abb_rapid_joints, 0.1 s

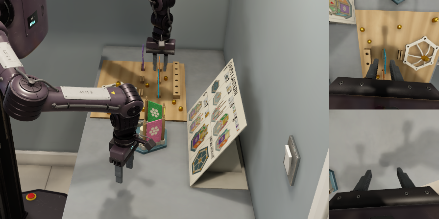R joints 66 44 -87 85 -74 -16 140, 481 -231 95, -1 0 -100, -19 -98 0, 64. L joints 93 57 -115 92 -67 0 41, 483 336 157, 0 0 -100, -99 -11 0, 28. Torso joints 854. Base. Camera 768 -1345 1123, -12 82 -57, 98 18 4
T_ROB_R: MoveAbsJ [65.5,44.3,-87.4,85.5,-73.7,-15.8,139.6], vmax, fine, tool0;
T_ROB_R: g_MoveTo 63.5;
T_ROB_L: MoveAbsJ [92.5,57.0,-115.0,91.9,-66.9,0.5,41.1], vmax, fine, tool0;
T_ROB_L: g_MoveTo 28.2;
Set_torso [854.0];
Set_base [0.0,0.0,0.0];

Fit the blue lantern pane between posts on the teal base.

T_ROB_R: MoveAbsJ [65.5,44.3,-87.4,85.3,-73.7,-15.7,139.5], vmax, fine, tool0;
T_ROB_L: MoveAbsJ [89.4,57.8,-115.7,88.0,-64.0,0.2,40.3], vmax, fine, tool0;
